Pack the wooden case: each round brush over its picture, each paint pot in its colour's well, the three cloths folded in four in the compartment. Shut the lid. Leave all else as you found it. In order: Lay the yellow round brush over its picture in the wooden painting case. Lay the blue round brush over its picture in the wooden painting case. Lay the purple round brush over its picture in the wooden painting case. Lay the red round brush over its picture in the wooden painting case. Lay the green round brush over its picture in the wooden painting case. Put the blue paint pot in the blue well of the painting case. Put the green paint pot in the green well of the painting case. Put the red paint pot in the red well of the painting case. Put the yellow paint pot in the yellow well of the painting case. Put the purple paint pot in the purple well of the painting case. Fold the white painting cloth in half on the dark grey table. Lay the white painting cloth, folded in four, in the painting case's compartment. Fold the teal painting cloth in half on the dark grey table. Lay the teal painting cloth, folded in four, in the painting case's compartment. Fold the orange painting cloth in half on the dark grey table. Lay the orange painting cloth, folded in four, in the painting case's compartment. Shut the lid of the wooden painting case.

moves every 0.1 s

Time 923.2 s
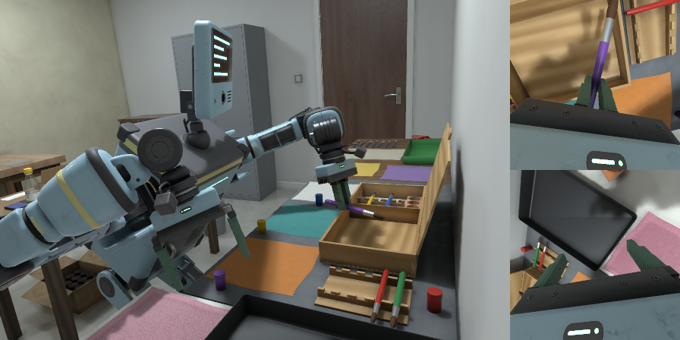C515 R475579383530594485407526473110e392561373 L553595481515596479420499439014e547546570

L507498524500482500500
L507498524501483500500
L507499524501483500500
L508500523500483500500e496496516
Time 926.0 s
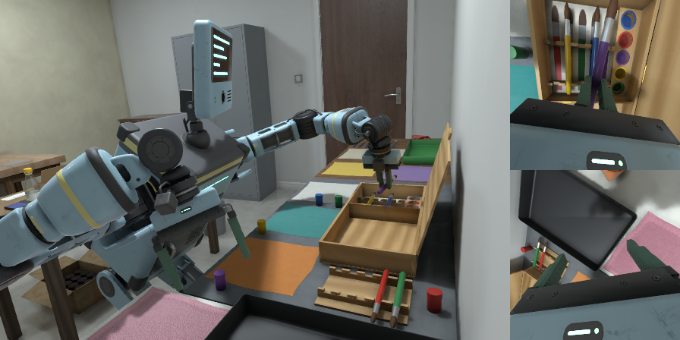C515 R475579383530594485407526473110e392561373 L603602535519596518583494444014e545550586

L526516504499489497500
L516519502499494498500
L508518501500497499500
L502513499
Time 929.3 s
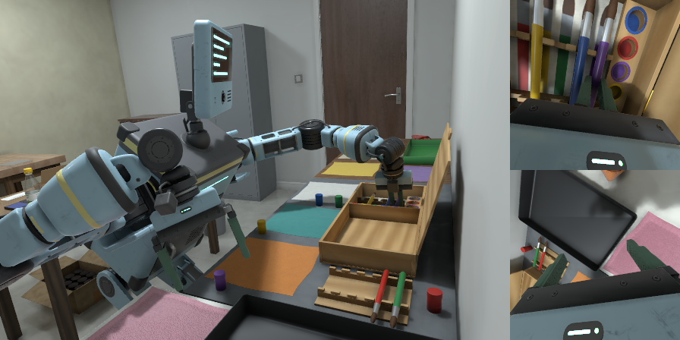C515 R475579383530594485407526473110e392561373 L611620536519596519589492454014e548558581

L500500500500500500506
hold
hold
hold
hold
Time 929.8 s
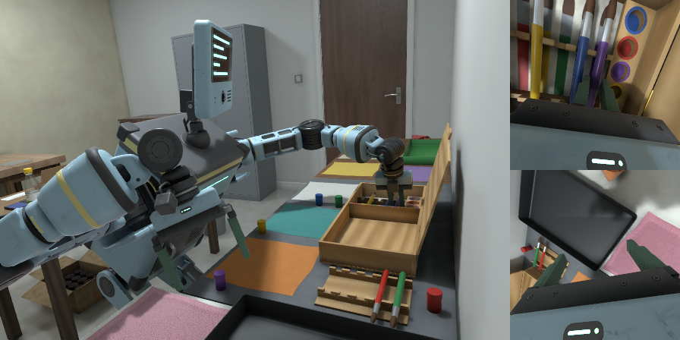C515 R475579383530594485407526473110e392561373 L611620536519596519589492454020e548558581

L500496500500500500504
L500490500
L500481500
L499474500
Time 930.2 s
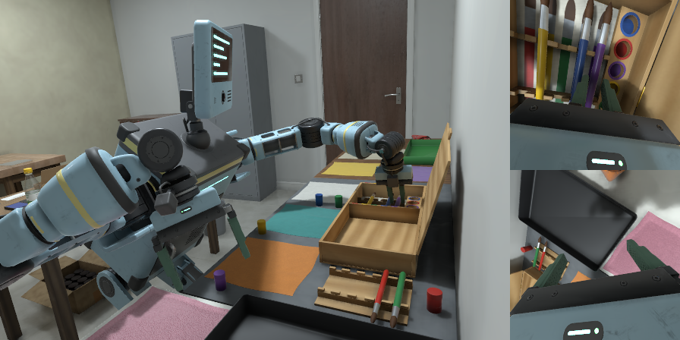C515 R476579383530594485407526473110e392561373 L611616536519596519589492454024e548557581

L495467498500502500500
L489465496500504501500
L482475494501509501500
L478487492502515502500
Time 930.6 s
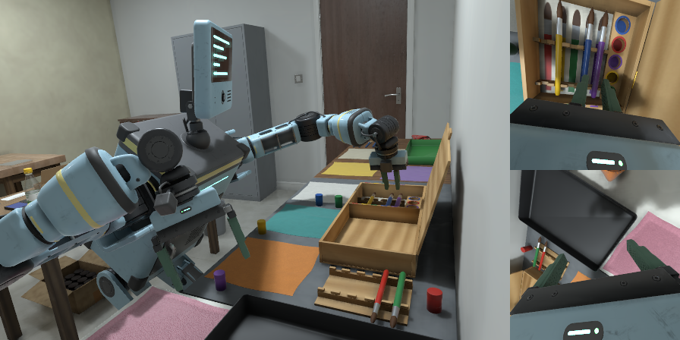C515 R475579383530594485407526473110e392561373 L605602534520596518583493445024e546551584

L474493490502517503500
L471495488502517503500
L470496486502517502500
L471496484502517502500e497494504
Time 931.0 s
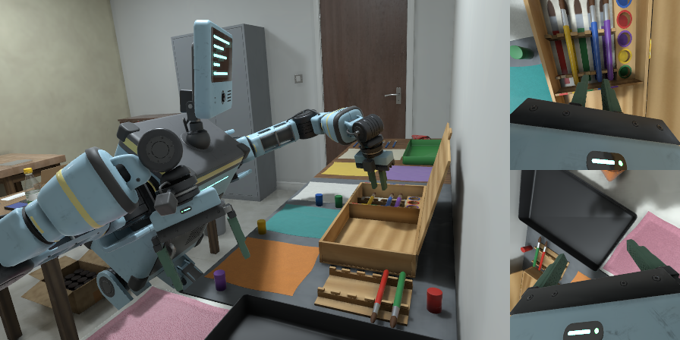C515 R475579383530594485407526473110e392561373 L592600529522596516566497425024e545549589

L474497482501517503500e498493500
L478497482501517502500
L482498483501518501500
L486498485500518501500
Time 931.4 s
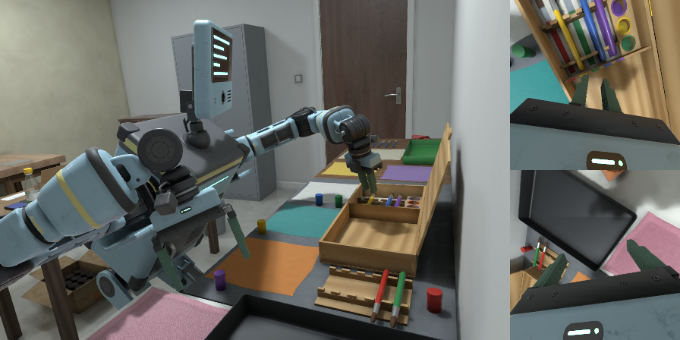C515 R475579383530594485407526473110e392561373 L584599523523596512547500412024e544547588

L488499485500518501500
L489499484500517500500
L488499483500517500500
L488499483500517500500
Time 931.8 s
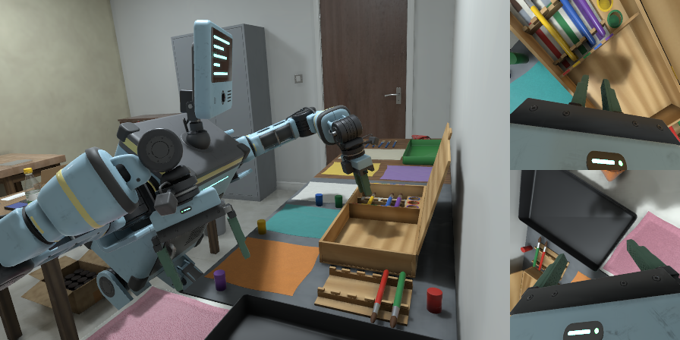C515 R475579383530594485407526473110e392561373 L577598515526597505518500402024e544547587

L489500482500517500500
L489500481500518500500
L489499480500518500500
L489499480500518500500e501496492
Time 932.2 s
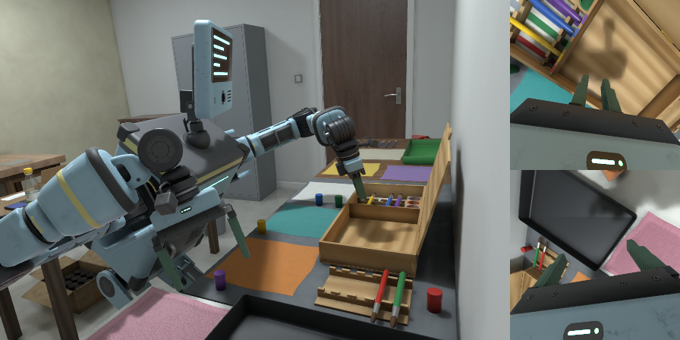C515 R476579383530594485407526473110e392561373 L572598507526596498491500400024e545547585

L490500480500517500500
L491500479500517500500
L492500479500517501500
L493500479500517500500
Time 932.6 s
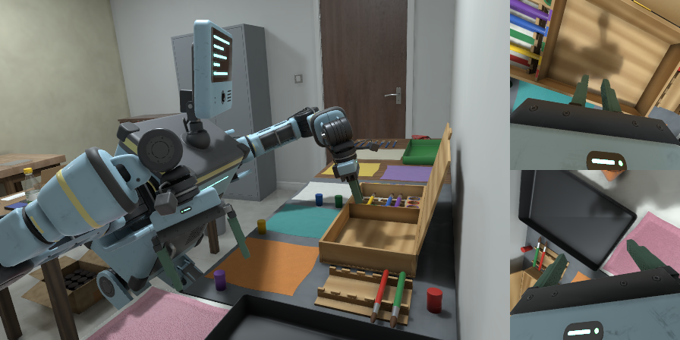C515 R476579383530594485407526473110e392561373 L568598498524597491466500406024e546546580

L493500478500518499500
L493500478500518499500
L494500478500517499500
L495500478500517498500
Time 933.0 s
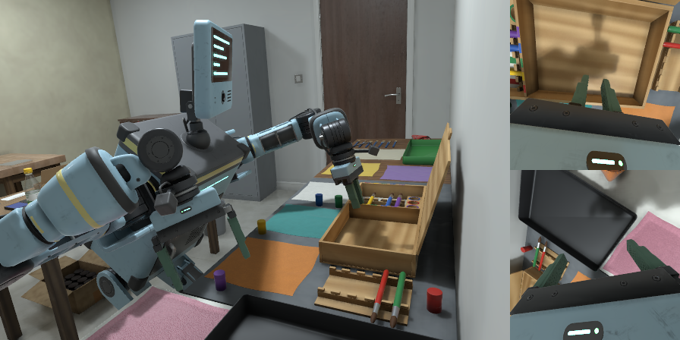C515 R475579383530594485407526473110e392561373 L565598488523596485442501419024e547547574

L496500477500517498500
L496500476500517498500
L497500476500517497500e501499483
L498500476500518497500e500498485
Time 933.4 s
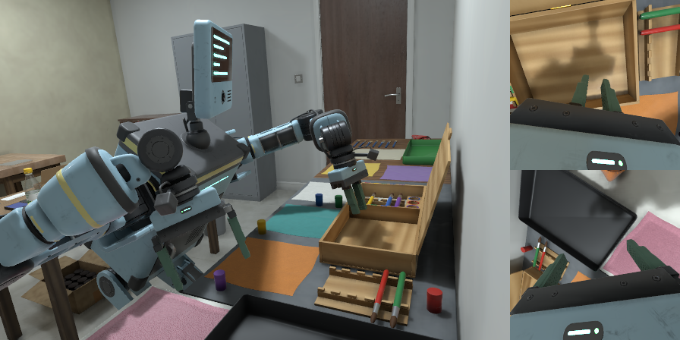C515 R476579383530594485407526473110e392561373 L563598478522595479422504437024e548548567

L498501476500518498500
L498501476500517498500
L498501476500517498500
L498501476500517498500
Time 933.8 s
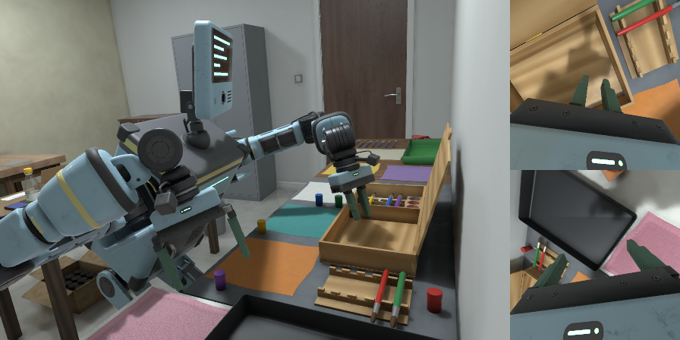C515 R475579383530594485407526473110e392561373 L561598467518595474409506460024e548549560

L498501476500517497500
L499502477500517497500
L498502478500517498500
L498502478500517498500
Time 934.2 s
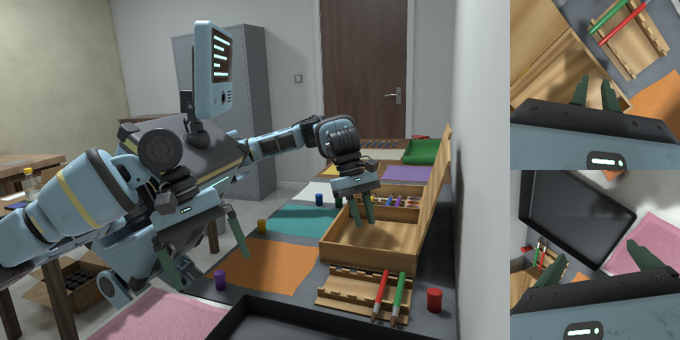C515 R475579383530594485407526473110e392561373 L560599458515594470402509482024e547551552

L498503473501517497500
L498505468501517496500
L498505465501517495500
L498506466501517494500
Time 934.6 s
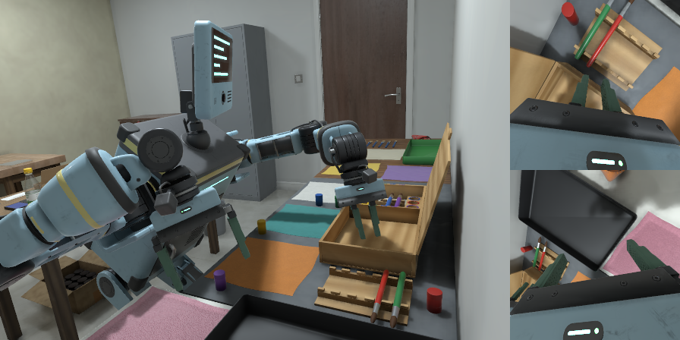C515 R475579383530594485407526473110e392561373 L559601443512594468402516511024e544554539

L497507467501517495500
L497507468501517495500
L498508470501516495500
L498509473501515495500
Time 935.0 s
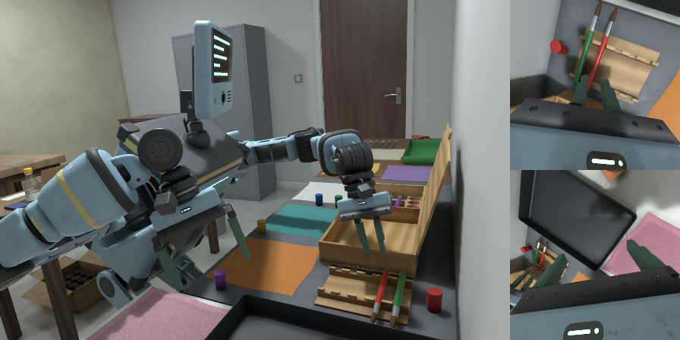C515 R475579383530594485407526473110e392561373 L557605429510594466409523536024e539558525

L499512478501512496500
L499516484500508497500
L500516492
L500512497
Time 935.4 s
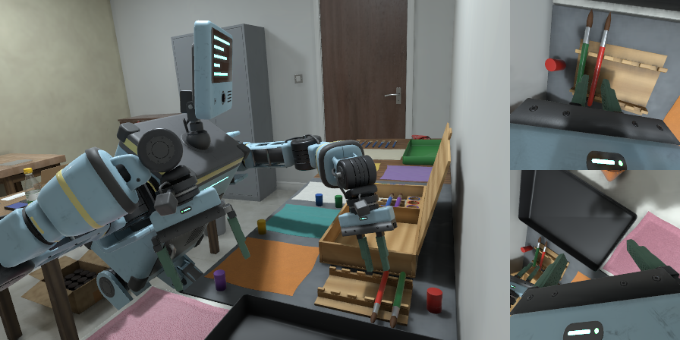C515 R476579383530594485407526473110e392561373 L557611423510593465414526545024e535562518

L500507500
hold
hold
hold
L500502500
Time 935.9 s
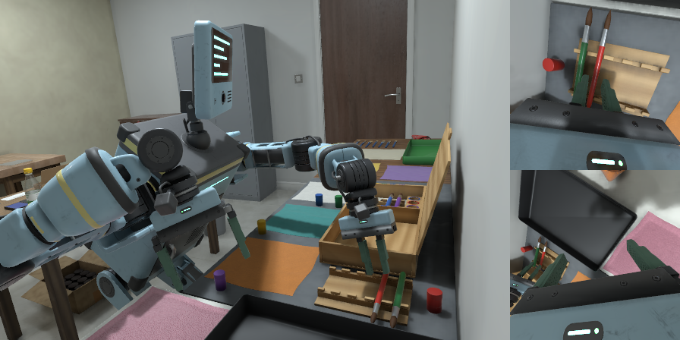C515 R475579383530594485407526473110e392561373 L557612423510593465414526544024e535563518

L501506499
L502513499501500500500
L502517499
L503517499
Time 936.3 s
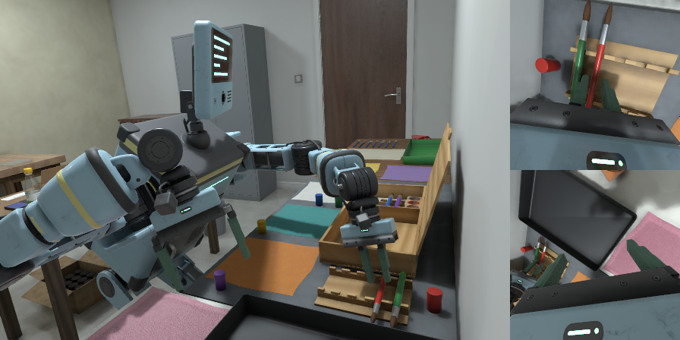C515 R475579383530594485407526473110e392561373 L557617423510593466414525545024e534565517

L504515499
L503511499
L501506499
L500502499
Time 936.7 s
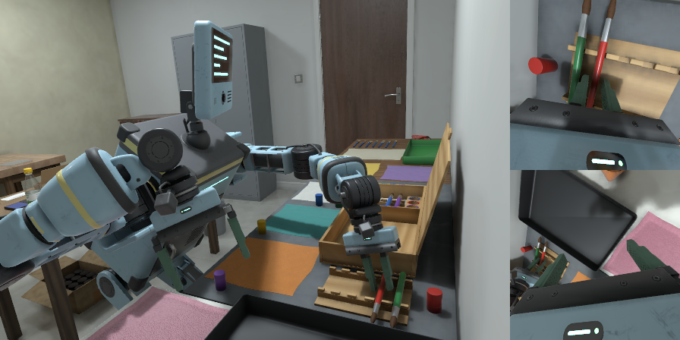C515 R475579383530594485407526473110e392561373 L558622423510593466414526545024e534568516

hold
L500500500
hold
L500500500500500500494
hold
L500500500500500500494
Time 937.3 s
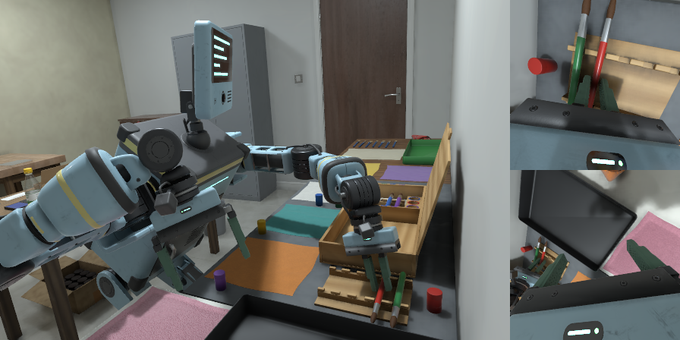C515 R475579383530594485407526473110e392561373 L558622422510593466414526545018e534568516

L500500500500500500494
hold
L500500500500500500496
hold
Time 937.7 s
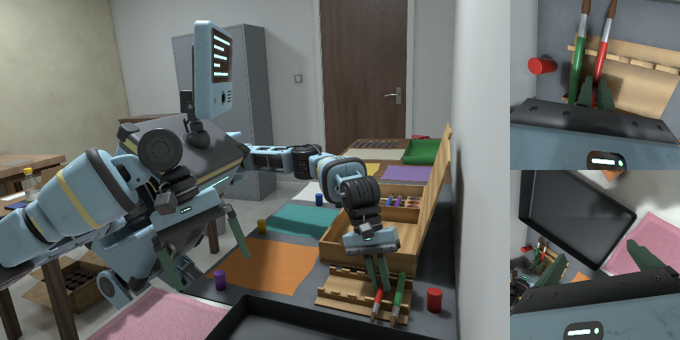C515 R475579383530594485407526473110e392561373 L558622422510593466414526545011e534568516

L500500500500500500496
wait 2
L500496500
L500490500
L499481501
L498473503
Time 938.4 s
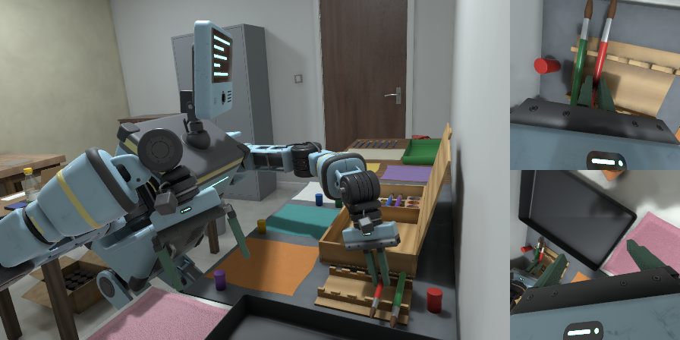C515 R476579383530594485407526473110e392561373 L558618423510593466414526545011e534566516

L496467508500498500500
L494465513499496501500
L493474520500491504500e509479522
L492485526501486506500
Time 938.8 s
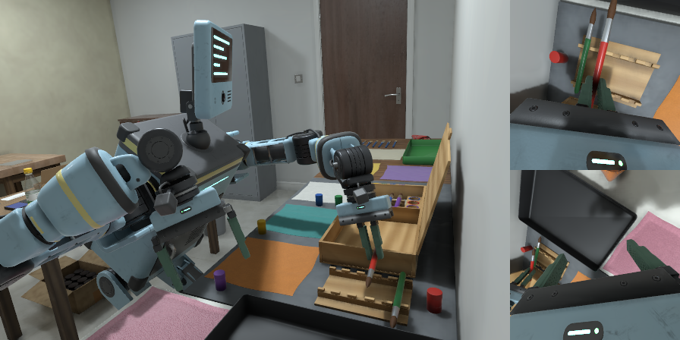C515 R475579383530594485407526473110e391560373 L556604428511594466411524538011e537557523

L491491530501484507500
L490494533501484508500
L491493534501484508500
L491493534501484507500
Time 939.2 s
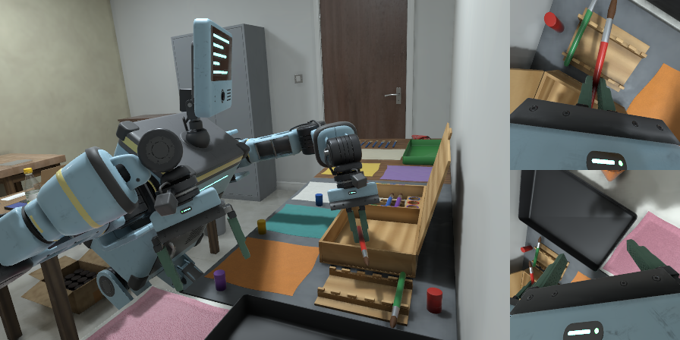C515 R476579383530594485407526473110e391560373 L552601443508595470402513515011e543553536

L492493535501484507500
L493494535501484507500
L496494534500483507500
L498495533500483506500
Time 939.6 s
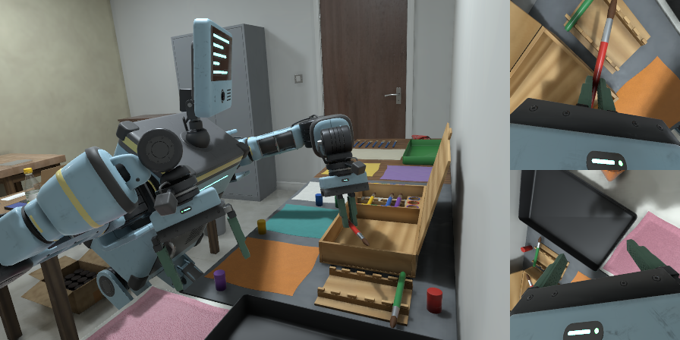C515 R475579383530594485407526473110e391560373 L550598458506596473401503490011e547551550

L500496529501483504500
L501497525501482501500
L502498524500482500500e499492521
L503497524500482500500e498491522
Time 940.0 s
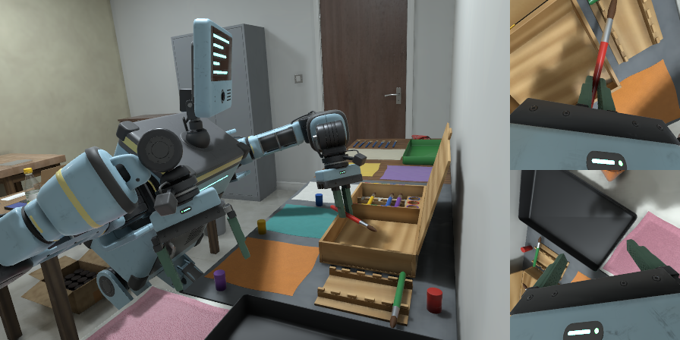C515 R475579383530594485407526473110e391560373 L551596470510596476407500464011e547548561

L504497525500482500500e498493520
L505498524500483500500e498495520
L506499524500483500500e498497519
L506498525500482500500e497496520
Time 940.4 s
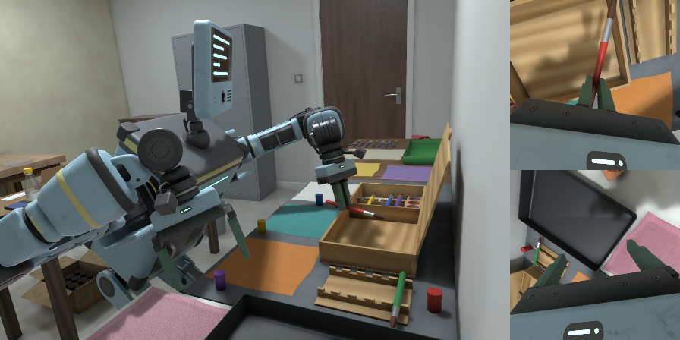C515 R475579383530594485407526473110e392561373 L553595481516596479420500440011e547546570

L506498525500482500500
L506499524500482500500
L507499524500482501500
L508499524500482501500
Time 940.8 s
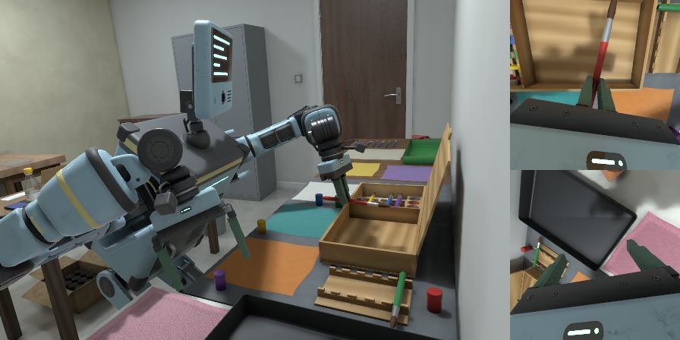C515 R475579383530594485407526473110e392561373 L557595491521596484440500420011e546545578

L508500524500483500500
L507500524500483500500
L507499523500482500500
L508500522501482500500e496497512
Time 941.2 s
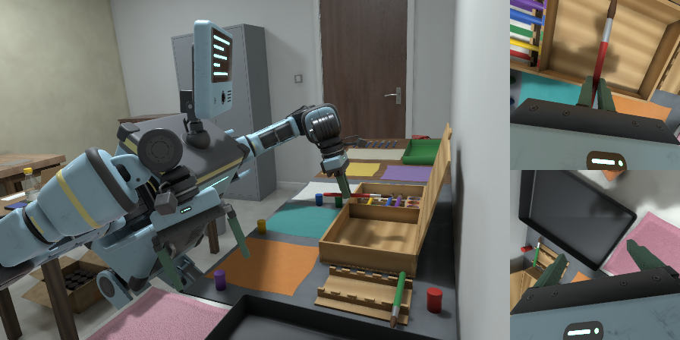C515 R475579383530594485407526473110e392561373 L560594502524596490463499407011e545545585

L509500522500482500500e495496512
L509500522500482500500
L509501522500483500500
L509501521500483500500
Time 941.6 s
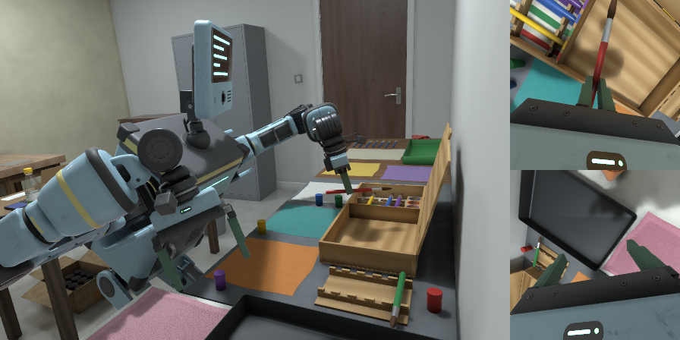C515 R475579383530594485407526473110e392561373 L565595511526597497490499401011e543544590

L509501521500482500500
L510501521500482500500
L510501521501482500500
L509502520501482500500
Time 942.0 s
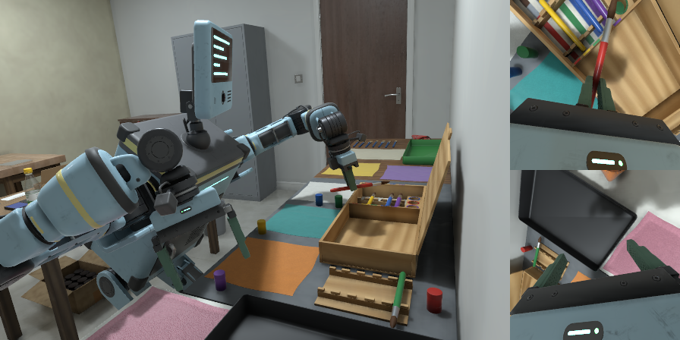C515 R475579383530594485407526473110e392561373 L569595519526597503514499401011e542546594

L509502519500482500500
L509502518500482500500e497499507
L508502517500483500500e497498506
L508502516500483499500
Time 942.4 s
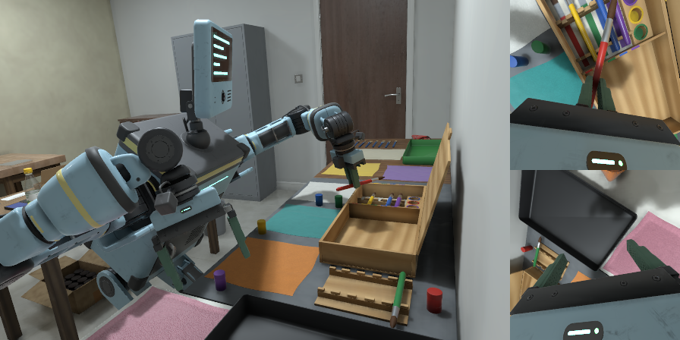C515 R476579383530594485407526473110e392560373 L573596528523597511543500410011e541546597

L508503516500482500500
L507504517500482501500
L509506521502483502500
L511507525504483504500
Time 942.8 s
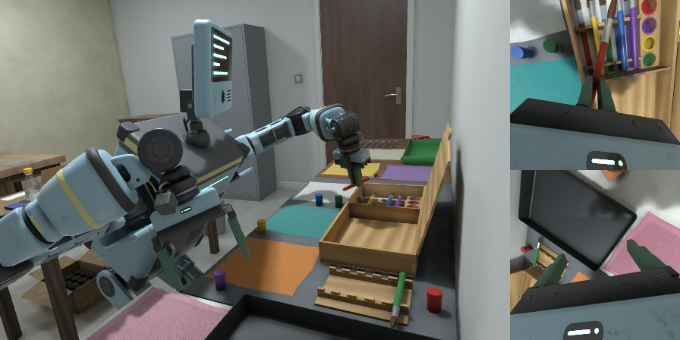C515 R475579383530594485407526473110e391561373 L577597535520597516563500423011e540547599

L510509525504484505500
L509510522504484505500
L507510519504484505500
L506511516504484505500e503501494
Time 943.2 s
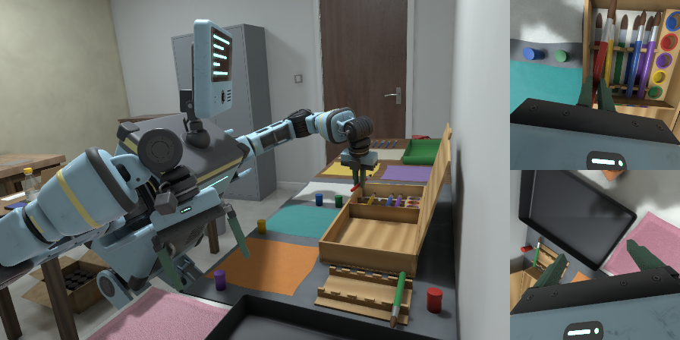C515 R475579383530594485407526473110e391561373 L582602546505596527582512444011e541550599

L505516512503488504500
L504520509502493502500
L502518505501497501500
L501513501
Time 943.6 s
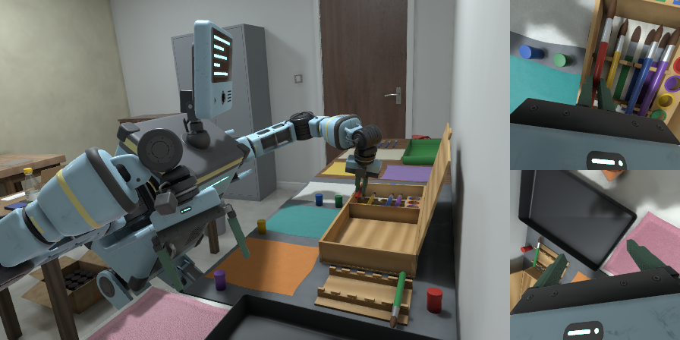C515 R475579383530594485407526473110e392561373 L584609550497595531588517455011e542552597

L500507499
hold
L500500500
hold
hold
